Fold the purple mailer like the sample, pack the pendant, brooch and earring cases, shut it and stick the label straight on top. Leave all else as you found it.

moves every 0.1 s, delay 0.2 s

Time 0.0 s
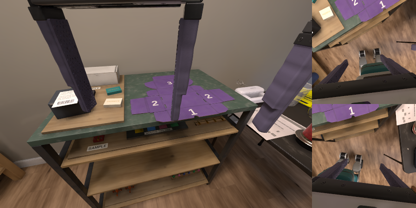C535 R561535280500600500599500485128e614487230 L492530285500600500599500485128e420478270

hold
R500498500 L500498500
R500494500e500494500 L500494500e500494500
R500488500e500487500 L500488500e500487500
R500483500e500482500 L500483500e500482500
R500478500e499480500 L500478500e500480500
R500475500e499478500 L500475500e501479500
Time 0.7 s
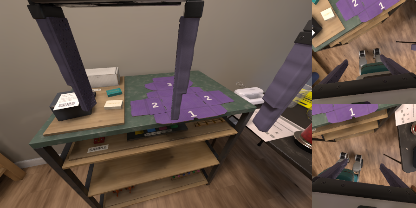C535 R561535280500600500599500485128e614487230 L492530285500600500599500485128e420478270

R500476500e499478500 L500476500e501479500
R500479500e500479500 L500479500e500479500
R500480500e500479500 L500480500e500479500
R500480500e500479500 L500480500e500479500
R500480500e500480500 L500480500e500479500
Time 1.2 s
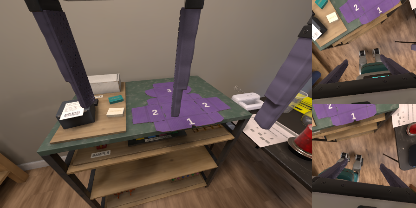C535 R561534280500600500599500485128e614487230 L492528285500600500599500485128e421478270

R500480500e500480500 L500480500e500480500
R500479500e500480500 L500480500e500480500
R500479500e500480500 L500480500e500480500
R500481500e500480500 L500480500e500480500
R500481500e500480500 L500480500e500480500
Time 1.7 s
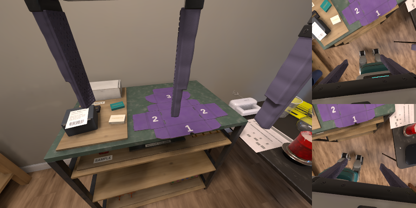C535 R561533280500600500599500485128e614487230 L492528285500600500599500485128e421478270

R500481500e500480500 L500481500e500480500
R500480500e500480500 L500480500e500480500
R500480500e500480500 L500480500e500480500
R500483500e501481500 L500483500e499481501
R500489500e502484500 L500489500e499483501
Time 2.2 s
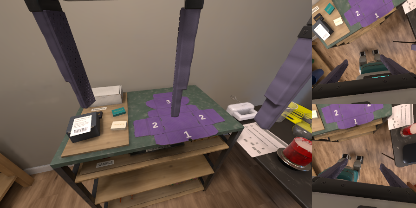C535 R561533280500600500599500485128e614487230 L492528285500600500599500485128e421478270

R500495500e502492500
L500499500
hold
hold
hold
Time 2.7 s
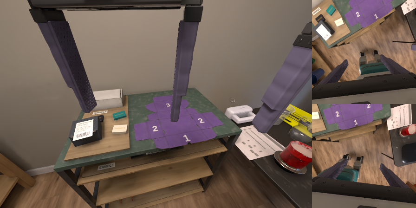C535 R561535280500600500599500485128e614487230 L492530285500600500599500485128e420478270

B500500498
B499500491
B498500479
R501500499 B497500466
B497500454
L501500500 B496500444
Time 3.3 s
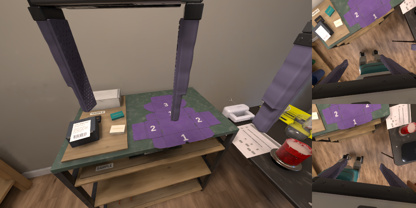C535 R561535280500600500599500485128e615487228 L492530285500600500599500485128e421478271

B495500437
B494501431
B494501427
R500499499 B494500425
B494500426
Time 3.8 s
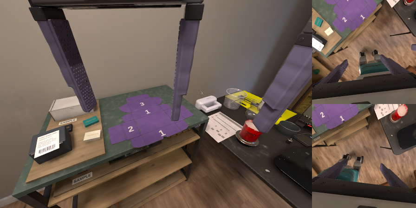C535 R561535279500600500599500485128e614487230 L492530285500600500599500485128e420478270

R501500500 L501500500 B495500428
B495501433
B495501440
R499500500 B496500449
B497500460
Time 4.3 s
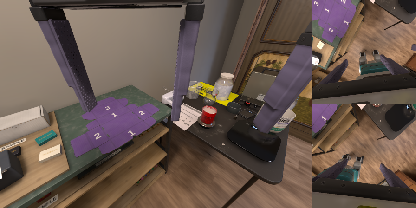C535 R562535279500600500599500485128e615487227 L492530285500600500599500485128e422478271

B498500472
R499500501 B499500484
L498500500 B501500495
R499500501 B508500503
B519500509
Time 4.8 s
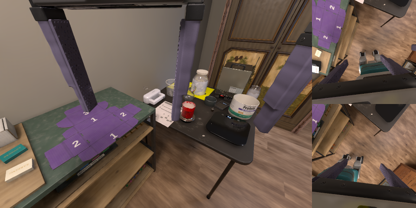C535 R561535279500600500599500485128e614487230 L492530285500600500599500485128e420478270

B531500513
B541501516
B549501519
B555501523
B560501525
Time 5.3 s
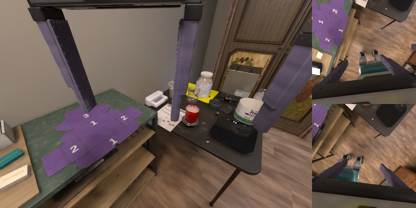C534 R561535280500600500599500485128e614487234 L492530285500600500599500485128e420478272

L500500501 B564501526
B565502526
B564502526
B561502525
B556501524
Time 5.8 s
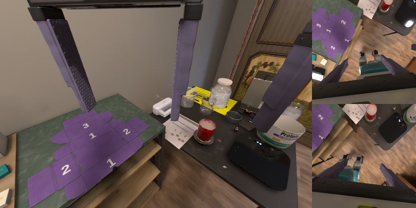C535 R561535280500600500599500485128e614487230 L492530285500600500599500485128e420478270

B549501521
B541501517
B532500513
B522500509
B511500505
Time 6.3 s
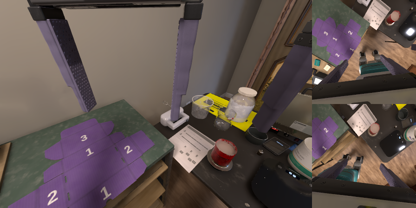C535 R561535279500600500599500485128e614487231 L492530285500600500599500485128e420478271

B502500504
B497500511
B495500522
B493500534
R499500501 L499500501 B492500545
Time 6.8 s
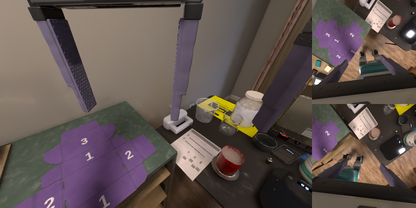C535 R561535280500600500599500485128e614487231 L492530285500600500599500485128e419478269

B490499554
B488499561
R500500500 B487499567
B486499572
L499500500 B485499575
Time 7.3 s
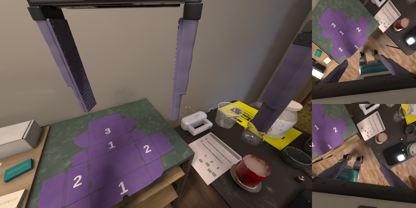C535 R561535280500600500599500485128e614487230 L492530285500600500599500485128e420478270

B484499577
B485499577
B485499574
B486499570
R500500500 B487499565
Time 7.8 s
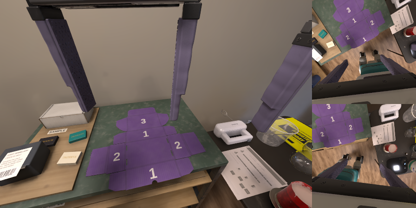C535 R561535280500600500599500485128e614487230 L492530285500600500599500485128e420478270

B489499558
B490500550
B492500541
L501500500 B494500530
R501500500 B496500519
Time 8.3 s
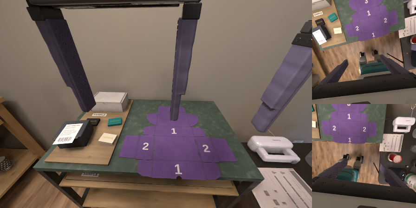C535 R561535280500600500599500485128e614487231 L492530285500600500599500485128e419478268

B498500508
R501500499
hold
hold
L500500500
